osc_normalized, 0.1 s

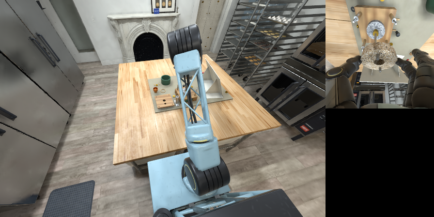R 853 -248 1207, 6 -41 -91, 100 5 5, 90, tips 0 -60 176, 30 95 176, 0 54 178, -30 108 170. Base. Camera 15 186 1793, 62 -14 -77, -22 -98 0

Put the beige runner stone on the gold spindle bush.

[-0.014, -0.009, -0.083, 0.000, 0.001, -0.033, 0.01, 0.000, 0.000, 0.000, 0.000, 0.000, 0.000, 0.000, 0.000, 0.000, 0.000, 0.000, 0.000, 0.000, 0.000, 0.000]
